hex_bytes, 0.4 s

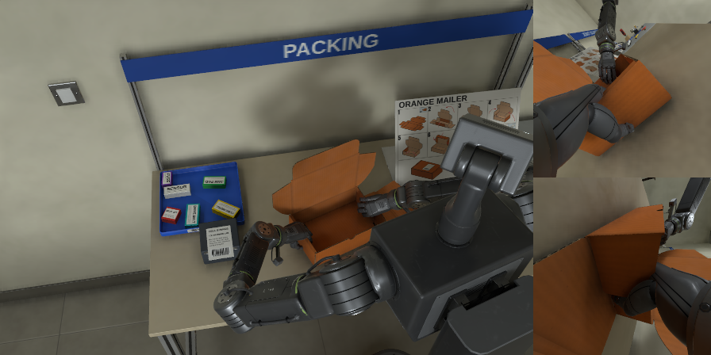R 263 1305 959, -26 76 59, -91 0 -41, 0, tips 14 37 101, 19 47 104, 4 47 104, -11 47 102, -23 47 92. L 53 1303 829, 27 95 15, -85 31 -43, 5, tips 14 -26 104, 22 -43 102, 4 -45 102, -10 -47 100, -23 -71 92. Base. Camera 1327, -4 76 65, 100 5 0

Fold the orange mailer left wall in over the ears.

800800800800800800FFF80080080080080080080080080080080080080080080080781E84F800800800FFF800800800800800800800800800800816801800800800800800800
